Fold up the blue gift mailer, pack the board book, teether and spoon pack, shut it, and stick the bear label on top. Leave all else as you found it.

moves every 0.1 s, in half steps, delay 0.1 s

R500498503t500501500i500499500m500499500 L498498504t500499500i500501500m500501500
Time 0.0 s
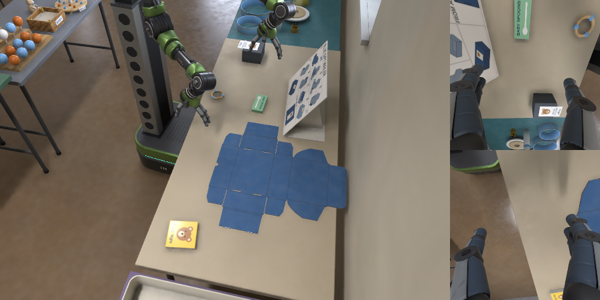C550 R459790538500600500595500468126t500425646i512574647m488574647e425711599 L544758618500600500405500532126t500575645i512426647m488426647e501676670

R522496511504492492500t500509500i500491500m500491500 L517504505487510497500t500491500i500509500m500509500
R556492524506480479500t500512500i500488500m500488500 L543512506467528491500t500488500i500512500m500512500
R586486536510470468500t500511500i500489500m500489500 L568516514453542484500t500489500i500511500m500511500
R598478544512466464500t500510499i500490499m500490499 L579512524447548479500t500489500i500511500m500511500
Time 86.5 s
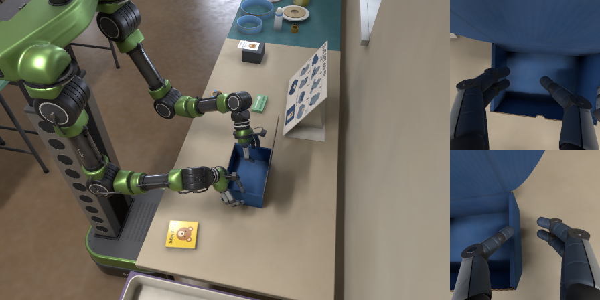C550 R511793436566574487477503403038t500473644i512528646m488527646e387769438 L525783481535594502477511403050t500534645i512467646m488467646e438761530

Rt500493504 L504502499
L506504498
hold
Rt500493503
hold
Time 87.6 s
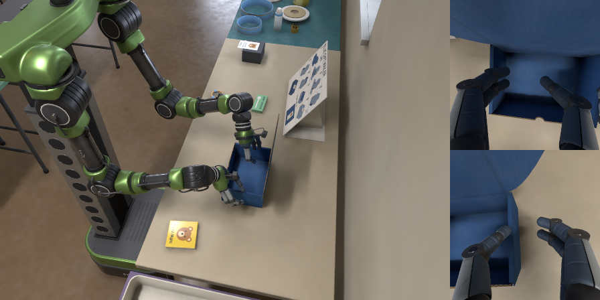C550 R511791436563576487477502403044t500466648i512528646m488527646e389770438 L527784480535594502477511403050t500534645i512467646m488467646e438761530

R494472502t500505498
Rt500506498
hold
Rt500502499
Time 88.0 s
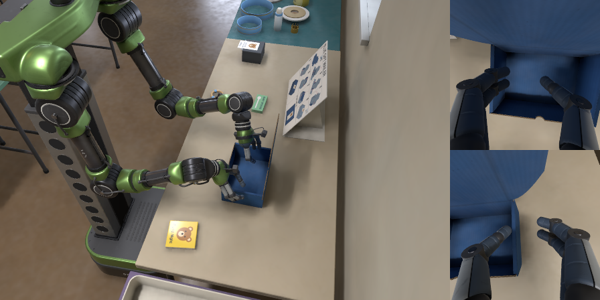C550 R511784436563576485477500403041t500469646i512528646m488527646e390769438 L526783480535594502477511403050t500534645i512467646m488467646e438761530

hold
hold
R496498501
hold
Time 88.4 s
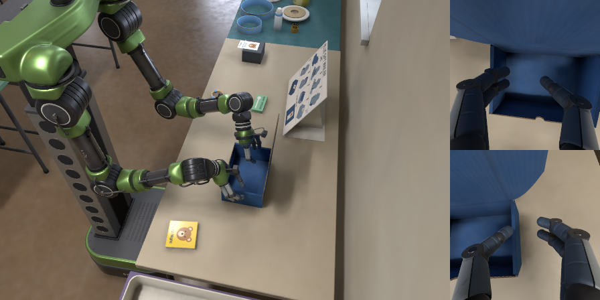C550 R511784436563577485477500403039t500471645i512528646m488527646e391769438 L526783480535594502477511403050t500534645i512467646m488467646e438761530

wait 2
R498498501
R498492501e503492500 L498492501e502490499
R498478501e503478500 L498478501e502478499
R498462501e503462500 L498462501e502462499
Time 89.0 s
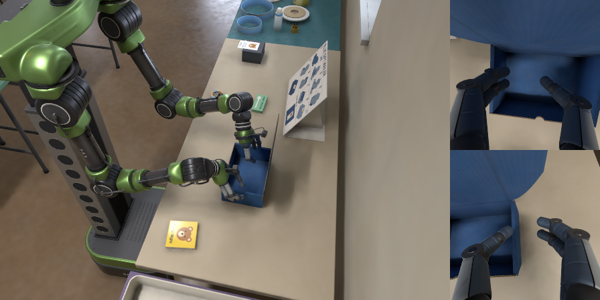C550 R511783436563577485477500403039t500471645i512528646m488527646e390769438 L526783480535594502477511403050t500534645i512467646m488467646e438760530

R497446500e504454499 L498448501e504452499
R497438500e507450499 L497438500e506448498
R498442501e504450499 L497442500e506448498
R498446501e504450499 L497444500e504448499
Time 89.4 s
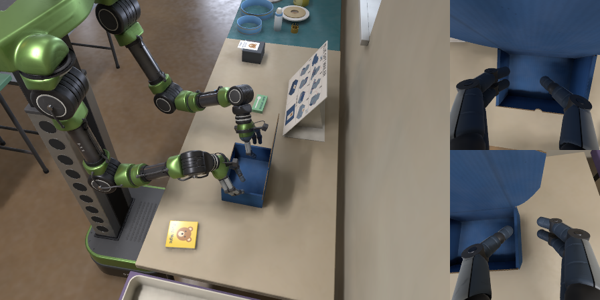C550 R510774436563576485477500403039t500471645i512528646m488527646e391762438 L526773480535594502477511403050t500534645i512467646m488467646e438753530

R498450501e503450500 L498450501e503450500
R498450501e503450500 L498450501e503450500
R498450501e503450500 L498450501e503450500
R498450501e503450500 L498450501e503450500
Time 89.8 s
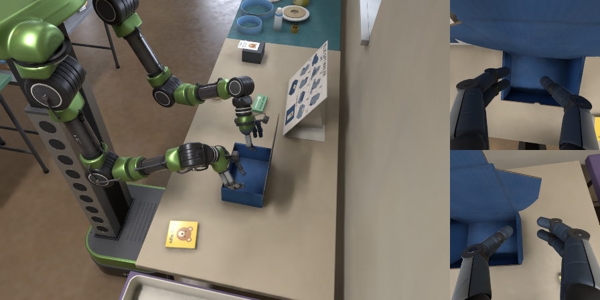C550 R511765436563577485477500403039t500471645i512528646m488527646e391753438 L526764480535594502477511403050t500534645i512467646m488467646e439744530

R498452501e502450499 L498452501e502450499
R497452500e502450499 L498452501e502450499
R497456500e500450500 L498456501e500450500
R498468501e497456500 L498468501e498456501
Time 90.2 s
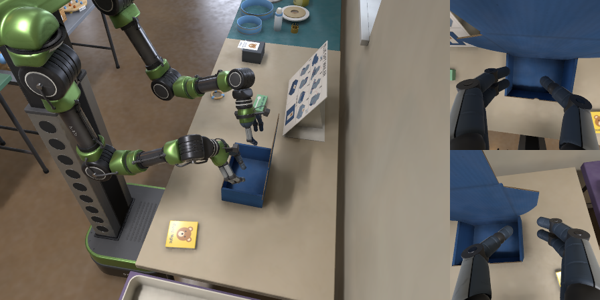C550 R511756436563577485477500403039t500471645i512528646m488527646e391744438 L526755480535594502477511403050t500534645i512467646m488467646e439735530

R498484501
hold
hold
hold
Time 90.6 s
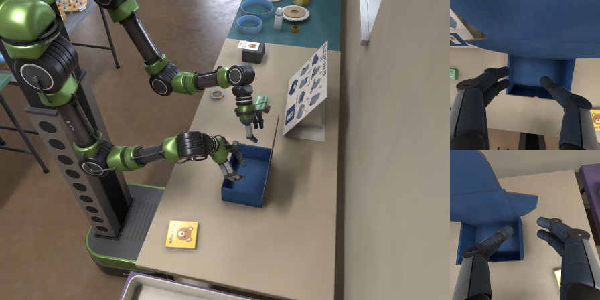C550 R510753436563577485477500403039t500471645i512528646m488527646e390738438 L526753480535594502477511403050t500534645i512467646m488467646e438729530

R498496501
hold
R492500499501504502500t500495500i500506500m500506500 L493500511500498500500t500505500i500494500m500495500
R473514489504518512500t500486500i500514500m500514500 L481512549500490503500t500514500i500486500m500486500
R452530479509536521500t500479500i500522500m500522500 L468526590499480506500t500521500i500478500m500479500
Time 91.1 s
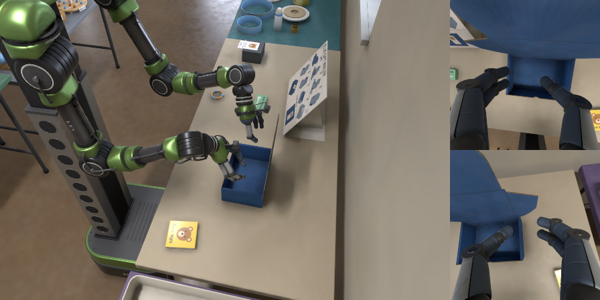C550 R511753436563577485477500403039t500471645i512528646m488527646e390738438 L526752480535594502477511403050t500534645i512467646m488467646e438729531

R437540473510548525500t500474500i500526500m500526500 L460534620499472508500t500523500i500477500m500477500
R432540470512552524500t500475500i500527500m500524500 L458536626498470510500
R431540468513552523500t500476500i500526500m500526500 L458534629499470511500
R433540464514554520500t500485501 L458534626500470510500
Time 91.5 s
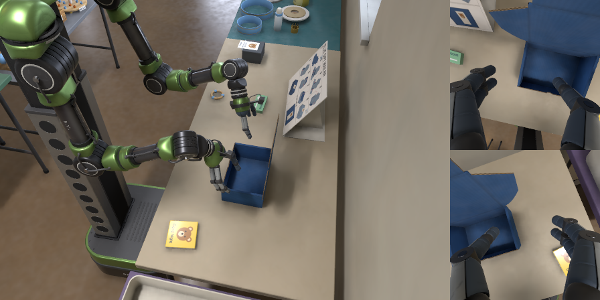C550 R500760431546586476453501412095t500443646i512556647m488555647e384738438 L520758499530595506491509401099t500558646i512443647m488443647e428734539

R431542463512554518500t500489500i500510500 L458532626500470510500
R430542461511556517500i500503500m500504500 L458530626499468508500
R429540463511556514500t500497499 L459530628498468510500
R429542463513556513500 L459530628498468510500
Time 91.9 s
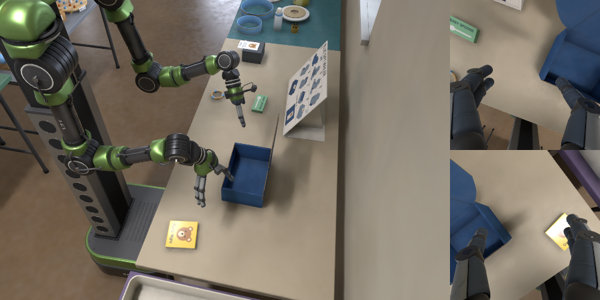C550 R488768424526592472426500433126t500426646i512574647m488573647e377738439 L513764522522597510509508401104t500561645i512440647m488440647e418737545

R427542461513556510500 L459532628498468510500
R427546461512558508500 L458532626498466510500
R425548461511558507500 L458534626496466508500
R423550459509558505500 L459534628496466508500
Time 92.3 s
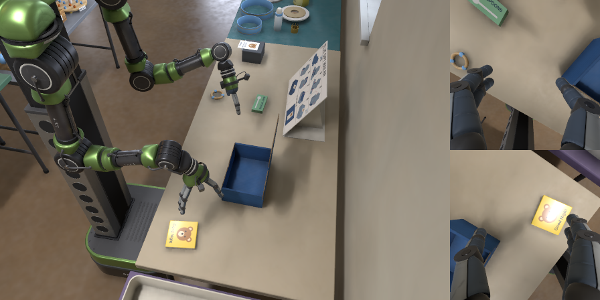C550 R474776417510596473407499463126t500425645i512574647m488574647e369737441 L505770546514598511529507405104t500561645i512440647m488440647e410738548

R419550457511558504500 L459536628495468509500
R425546461510552502500 L461536627493468508500
R449530475506534501500 L461536627495468507500
R476514489 L461536627494468505500
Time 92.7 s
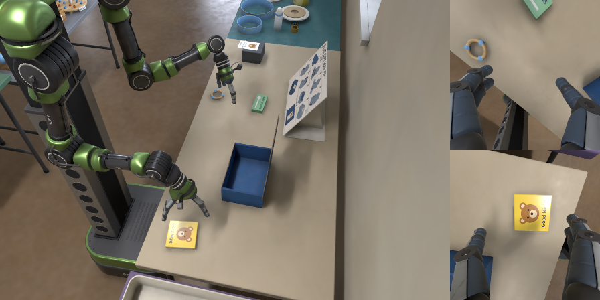C550 R460785410498598479400498498126t500425645i512574647m488574647e361735445 L498777569506599509548505412104t500561645i512440647m488440647e407738550

L459534628494468505500
L457534628494468505500
L454532627493470503500
L455530616494474502500
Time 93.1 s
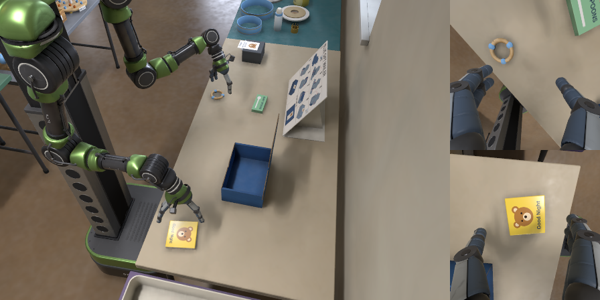C550 R457787408497598480400498505126t500425645i512574647m488574647e359735446 L491784592502600505564502424104t500561645i512440647m488440647e409738553

L469518576497482503500
L484506534
hold
L499498498
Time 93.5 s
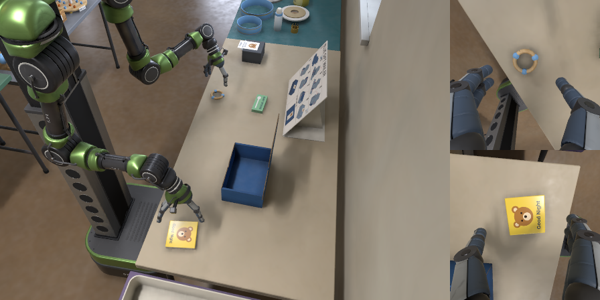C550 R457787409497598480400498505126t500425645i512574647m488574647e359735446 L485788608500600501574501432104t500561645i512440647m488440647e412737558

hold
hold
hold
L496496501
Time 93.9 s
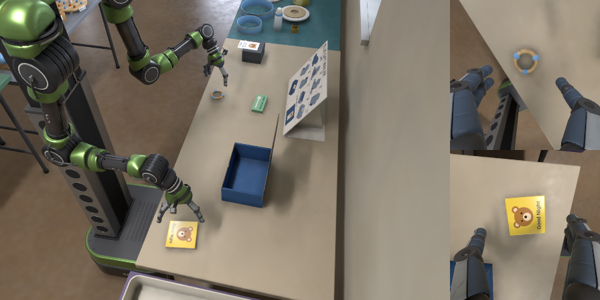C550 R457787408497598480400498505126t500425645i512574647m488574647e359735446 L485788608500600502574502432104t500561645i512440647m488440647e411737557

hold
hold
hold
R498538491500502500500 L500536500t500496500i500504500m500504500
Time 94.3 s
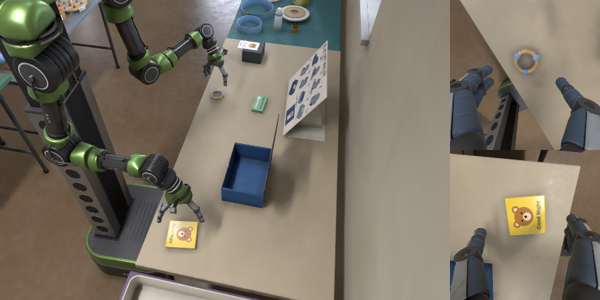C550 R457787409497598480400498505126t500425645i512574647m488574647e359735446 L485787608500600502574502432104t500561645i512440647m488440647e411737557

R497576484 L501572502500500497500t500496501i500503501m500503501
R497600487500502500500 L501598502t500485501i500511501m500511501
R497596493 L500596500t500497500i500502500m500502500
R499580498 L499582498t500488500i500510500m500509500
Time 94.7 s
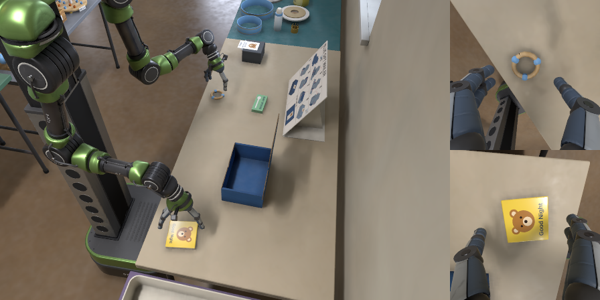C550 R457797407496598480400497506126t500425645i512574647m488574647e360735446 L485798608500600502573501432095t500556646i512444647m488444647e412737558

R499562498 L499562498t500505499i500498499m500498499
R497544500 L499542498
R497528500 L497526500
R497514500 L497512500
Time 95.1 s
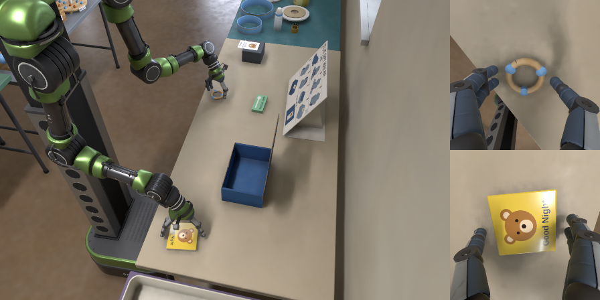C550 R457810406496598480400497506126t500425645i512574647m488574647e362736446 L485811608501600502574501432089t500553646i512448647m488447647e413737559

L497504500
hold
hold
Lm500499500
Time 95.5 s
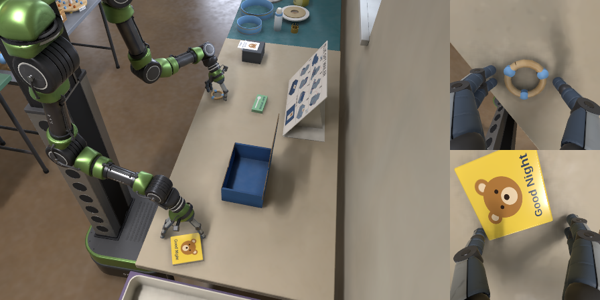C550 R457812406496598480400498506126t500425645i512574647m488574647e362736446 L485812608501600502574501432093t500556645i512446646m488446646e413737559

hold
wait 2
R499480498 L497480500t500506500i500494500m500493500
R497458500 L497458500t500507500m500492500
R497428500 L497426500t500505500m500495500
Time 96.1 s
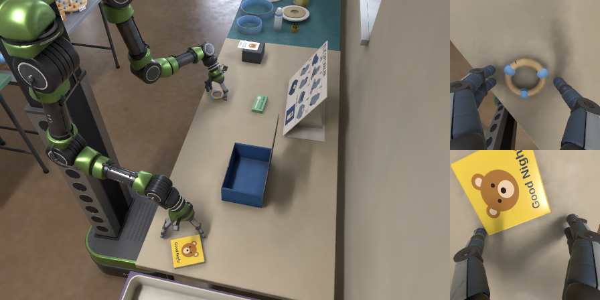C550 R457810406497598480400498506126t500425645i512574647m488574647e362736446 L485811608501600502574501432099t500559646i512443646m488442647e413737559

R497406500 L497406500m500499500
R499394498 L497392500
R499396498 L499396498
R497428500 L499428498
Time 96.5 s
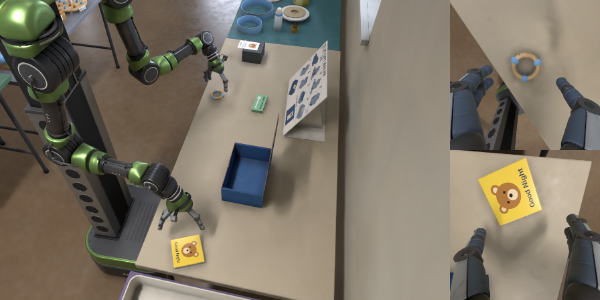C550 R457794406497598480400498506126t500425645i512574647m488574647e360735447 L485794608501600502574501432105t500562645i512440646m488439647e411737557

hold
hold
hold
hold
L497498500
